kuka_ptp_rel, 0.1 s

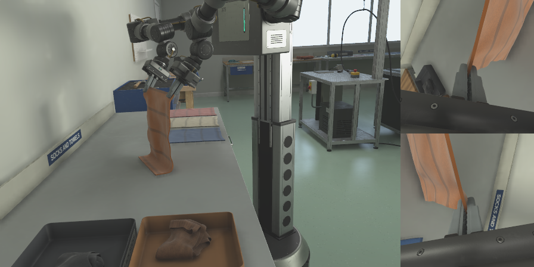R joints 82 21 -94 120 -83 -49 94, 538 -97 1123, 62 15 -77, 78 0 63, 3. L joints 104 16 -127 123 -53 -45 97, 538 117 1123, 62 -14 -77, -78 0 -63, 3. Torso joints 940. Base. Camera 1126 1220 1321, -52 -81 -27, -83 55 -5

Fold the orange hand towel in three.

R: PTP_REL {A1 0.80, A2 -0.10, A3 -2.00, A4 0.68, A5 1.85, A6 1.36, A7 0.69}
R: GRIP(0.0)
L: PTP_REL {A1 -0.72, A2 -0.19, A3 -0.13, A4 0.35, A5 0.00, A6 0.33, A7 0.78}
L: GRIP(0.4)
SET_torso({t1 -0.8})
